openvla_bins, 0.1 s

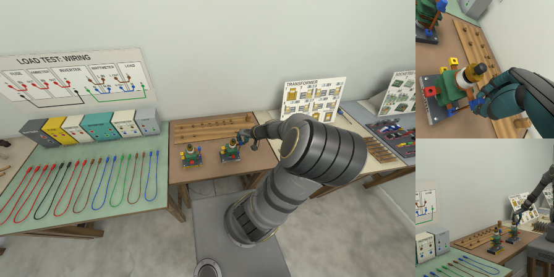R 177 19 719, 4 59 80, -63 -61 48, 7, tips 11 31 105, 18 52 106, 4 49 105. Base. Head -10 52. Camera 711, 0 -62 -79

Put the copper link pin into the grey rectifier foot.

128 128 128 128 128 128 0 128 123 130 128 128 128 128 129 129 128 128 128 128 128
